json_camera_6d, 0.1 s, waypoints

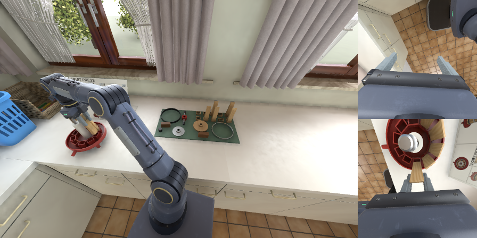R -495 12 642, 0 69 72, 10 -72 69, 27. L -504 269 127, 1 69 72, 86 37 -36, 110. Base. Head -74 46. Camera 663, 0 -69 -72
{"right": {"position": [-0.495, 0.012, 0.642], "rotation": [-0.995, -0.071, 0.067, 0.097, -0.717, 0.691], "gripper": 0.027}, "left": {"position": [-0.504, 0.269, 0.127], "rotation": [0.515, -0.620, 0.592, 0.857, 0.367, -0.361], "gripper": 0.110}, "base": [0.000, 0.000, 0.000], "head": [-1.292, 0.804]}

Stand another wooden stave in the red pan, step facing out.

{"right": {"position": [-0.503, 0.020, 0.651], "rotation": [-0.995, -0.076, 0.068, 0.102, -0.717, 0.690], "gripper": 0.000}, "left": {"position": [-0.504, 0.269, 0.127], "rotation": [0.510, -0.619, 0.596, 0.860, 0.363, -0.359], "gripper": 0.110}, "base": [0.000, 0.000, 0.000], "head": [-1.275, 0.804]}
